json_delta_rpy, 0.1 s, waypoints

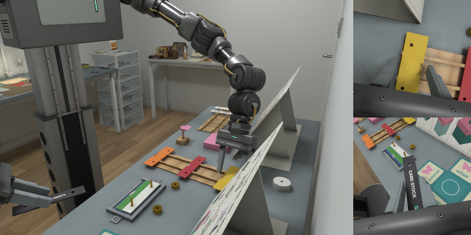R 473 -292 144, 21 76 -62, 96 -27 0, 27. L 614 181 39, 8 -40 -91, -98 -19 0, 56. Base. Camera 990 -407 487, -66 65 -37, 71 70 -3

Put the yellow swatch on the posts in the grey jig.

{"right": {"position": {"x": -0.1, "y": 0.0, "z": 0.4}, "grip": 0.20}, "left": {"position": {"x": 0.1, "y": -0.1, "z": -10.2}, "rotation": {"roll": 0.0, "pitch": 0.0, "yaw": 0.1}}, "base": {"forward": 0.0, "left": 0.0, "turn_left": 0.1}}
